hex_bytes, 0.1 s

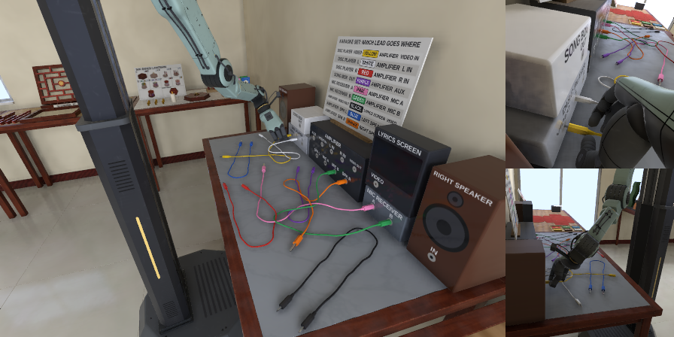R 130 488 1170, 42 90 14, 15 8 -99, 7, tips 22 38 129, 24 75 131, 8 53 89, -13 48 79. Base. Camera 1310, -3 49 87, 100 6 0

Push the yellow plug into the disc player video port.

800800800800800800FDA80080D8008007F3800800800800800800800800800800
